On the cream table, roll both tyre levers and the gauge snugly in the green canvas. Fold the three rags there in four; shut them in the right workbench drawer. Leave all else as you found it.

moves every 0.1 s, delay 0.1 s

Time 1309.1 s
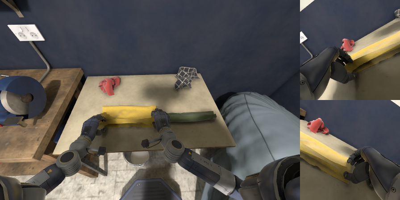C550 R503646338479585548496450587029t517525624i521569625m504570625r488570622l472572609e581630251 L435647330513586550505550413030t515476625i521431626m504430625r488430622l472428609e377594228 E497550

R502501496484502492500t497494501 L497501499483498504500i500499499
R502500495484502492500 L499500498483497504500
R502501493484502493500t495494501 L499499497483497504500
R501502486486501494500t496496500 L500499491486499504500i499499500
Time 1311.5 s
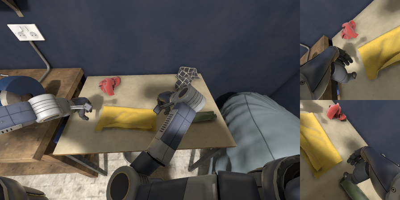C550 R515625339499600505461495592030t515524624i521569625m504570625r488570622l472572609e484599257 L421627334498600500506500400030t515476625i521431625m504431625r488430622l472428609e372546255 E497550

hold
hold
hold
Le498507498
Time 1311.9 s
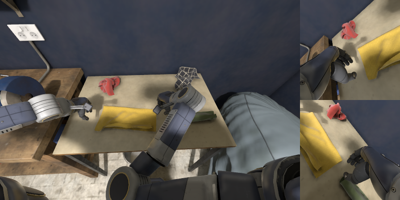C550 R514625339499600505461495592030t515524624i521569625m504570625r488570622l472572609e484599257 L421627334498600500506500400030t515476625i521431625m504431625r488430622l472428609e371546255 E497550

Le495518494
Le495524494
hold
hold
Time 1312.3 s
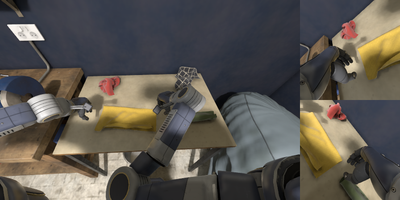C550 R515625339499600505461495592030t515524624i521569625m504570625r488570622l472572609e484599257 L421627334498600500506500400030t515476625i521431625m504431625r488430622l472428609e370553253 E497550

hold
hold
B498502500
B492511500
